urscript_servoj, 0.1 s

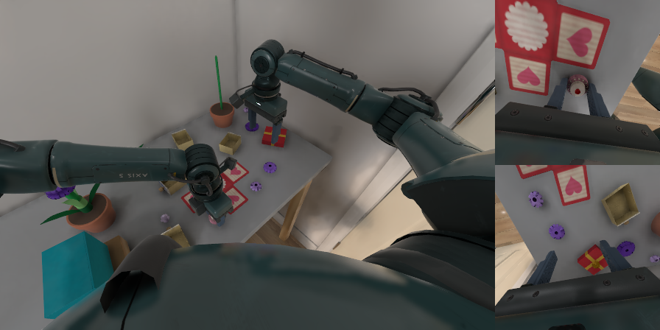R joints 65 42 -61 89 70 -102 -71, 512 -250 875, 0 -2 -100, 94 35 0, 80. L joints 85 5 -111 97 -97 69 24, 359 -43 775, -1 0 -100, -94 -35 1, 37. Torso joints 349. Base. Camera 101 -29 1273, 60 -25 -77, -38 -92 0
servoj([1.1356, 0.7322, -1.0571, 1.5496, 1.2254, -1.7740, -1.2341]) # right
rq_move(70) # right
servoj([1.4882, 0.0881, -1.9394, 1.6846, -1.6947, 1.2063, 0.4226]) # left
rq_move(170) # left
set_torso([0.349])
set_base([0.000, 0.000, 0.0000])

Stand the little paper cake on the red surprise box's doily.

servoj([1.4988, 0.0895, -1.9292, 1.6858, -1.6822, 1.2157, 0.4174]) # left
rq_move(174) # left
set_base([0.000, 0.000, -0.0003])
